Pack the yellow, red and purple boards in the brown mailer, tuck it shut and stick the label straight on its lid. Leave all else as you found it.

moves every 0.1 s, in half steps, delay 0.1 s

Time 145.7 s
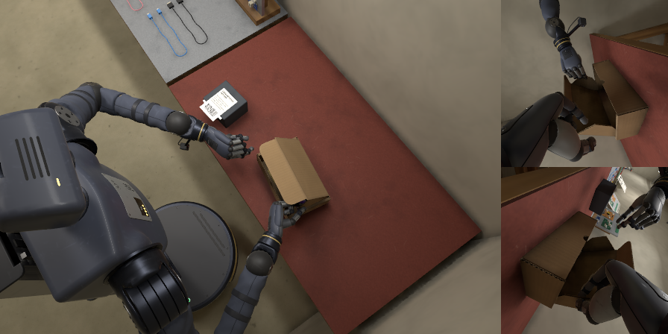C572 R527752296588524540458500591000t515537623i517548623m506545563r490542556l478541551e460735184 L485744346585542531460515590014t515473625i515433625m506456572r490460565l479461558e362729382

L481458535469494519500m500501501e490452537
L488456531470492521500m500501501e499458531
L494454528472490522500e508464525
L501452522472488522500t500503500i499497500
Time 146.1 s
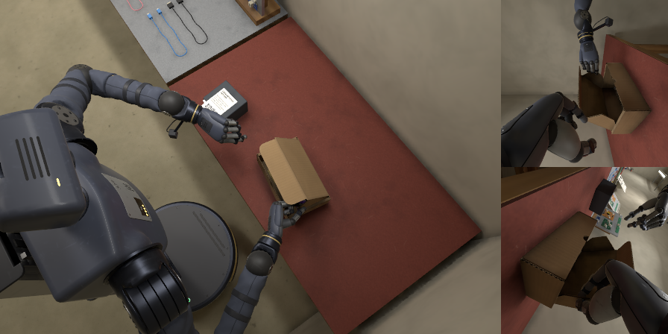C572 R527752296588524540459500591000t515537623i517548623m506545563r490542556l478541551e460735184 L481736353577560523453528583017t515476625i515430625m506456574r491460566l479461559e359719391

L508454519472486521500
L511460512477488517500i500498500
L510470508485492514500t501500500
L511472504486490511500t500502500i500498500
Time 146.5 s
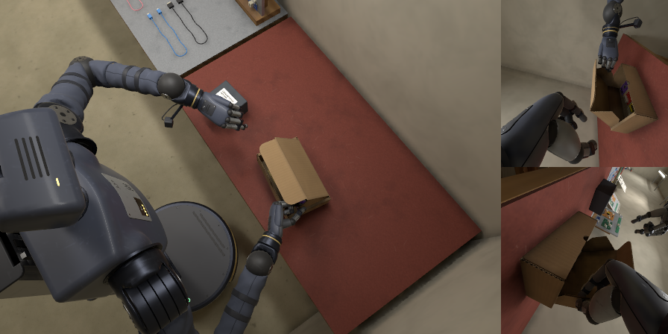C572 R527752296588524540458500591000t515537623i517548623m506545563r490542556l478541551e460735184 L481727357565575516441536573021t515478625i515428625m506457574r491460566l479461559e364715394

L516468500483486514500
L525462494479484517500
L532460487478480519500
L538460479478478519500t500504500i500497500
